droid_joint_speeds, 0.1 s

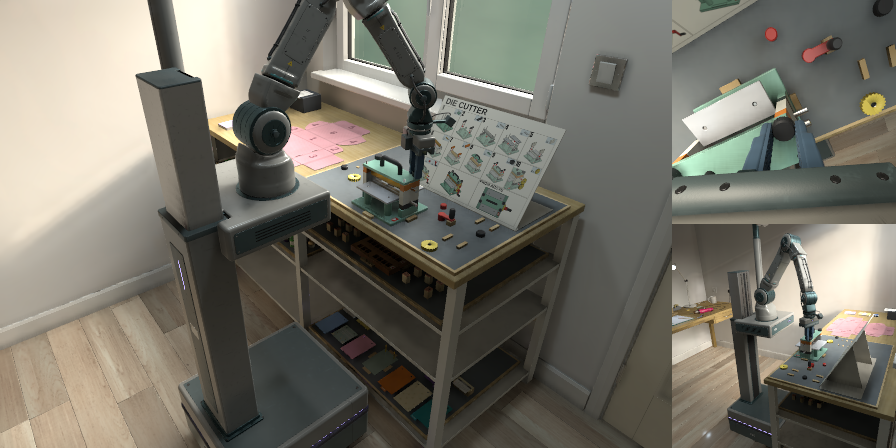R joints 2 30 -25 122 22 34 -20, 448 -160 155, -1 0 -100, -38 -93 0, 24. Torso joints 588. Base. Camera -491 -984 738, 53 67 -52, 78 -63 -2

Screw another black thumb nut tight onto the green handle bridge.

[-0.39, 0.15, -0.52, -0.03, 0.44, 0.19, 1.73, 1.00, -0.001, 0.000, 0.000, 0.00]
